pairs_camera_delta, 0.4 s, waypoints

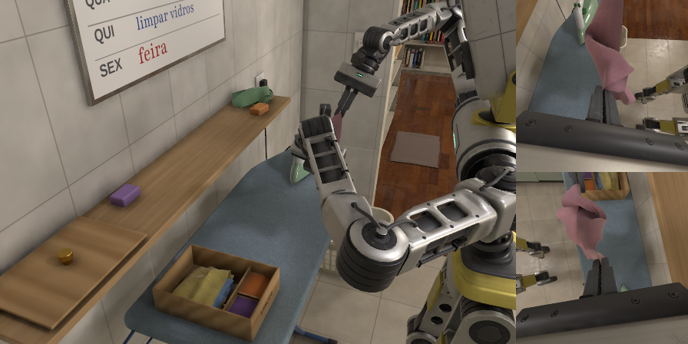R 217 -156 1127, -44 88 16, -87 -46 15, 2. L 146 -16 1016, 15 28 95, 88 39 -26, 2. Base. Camera 1653, -2 -87 -50

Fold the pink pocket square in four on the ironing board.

R: position x=-4 y=-20 z=-30 rotation rx=+7.4 ry=+3.1 rz=+0.0 grip=+2 | L: position x=+10 y=+18 z=+32 rotation rx=+12.4 ry=+5.0 rz=-7.1 grip=-2
